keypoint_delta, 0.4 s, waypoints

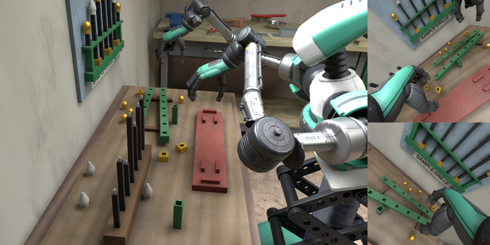R -30 389 1209, 0 100 0, -100 0 -2, 60, tips 15 8 124, 24 81 126, 6 85 125, -10 40 66, -22 39 60. L 90 405 917, -2 100 8, 98 3 -17, 61, tips 15 -9 124, 21 -85 126, 4 -84 125, -12 -85 122, -27 -87 109. Base. Camera 615, 2 48 88, 100 -5 0

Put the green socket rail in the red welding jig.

R488578456482500500515500498t500508500i500494500m501491500r500500500l500500500 L509483389484499516513494527t500494500i500508500m500508500r500507500l500507500 B500500500
